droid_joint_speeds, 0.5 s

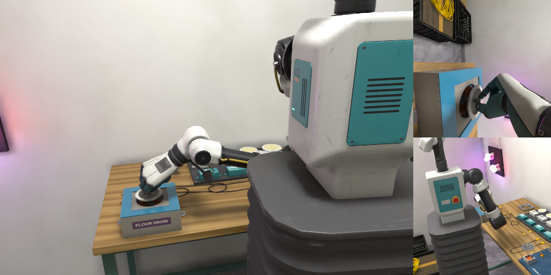R joints -15 18 125 9 -57 -44, 411 -313 924, 43 -48 -77, 74 67 0, 0, tips 15 36 125, 16 58 126, 7 44 67, -10 41 59, -21 40 54. Torso joints 425. Base. Camera 260 518 1384, -4 -94 -34, -100 5 -4

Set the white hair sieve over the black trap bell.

[-0.02, -0.02, -0.06, -0.01, 0.08, -0.02, 1.00, 0.000, 0.000, 0.000, 0.000, 0.000, 0.000, 0.000, 0.000, 0.000, 0.000, 0.000, 0.000, 0.000, 0.000, 0.000, 0.000, 0.000, 0.000, 0.000]
